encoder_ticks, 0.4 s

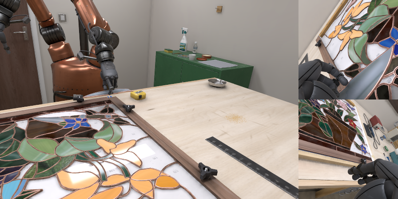R joints -24 26 -4 103 -56 32 58, 534 -58 184, 0 0 -100, 100 0 0, 81, tips 13 -10 103, 18 89 104, 3 90 105, -11 90 102. L joints -32 50 -72 107 -113 -14 145, 515 384 74, 0 0 -100, -74 -67 0, 22, tips 13 -15 91, 14 -62 92, 5 -37 53, -9 -36 48. Torso joints 151. Camera 1188 677 351, -91 -18 -38, -22 97 6
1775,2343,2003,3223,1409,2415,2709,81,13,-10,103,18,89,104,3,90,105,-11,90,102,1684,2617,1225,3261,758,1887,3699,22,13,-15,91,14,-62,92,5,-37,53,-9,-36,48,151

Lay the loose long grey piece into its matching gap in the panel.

1776,2343,2003,3222,1410,2415,2707,81,13,-10,103,18,89,104,3,90,105,-11,90,102,1596,2751,1193,3185,748,1800,3821,8,13,-24,89,15,-52,89,5,-37,53,-9,-36,48,151
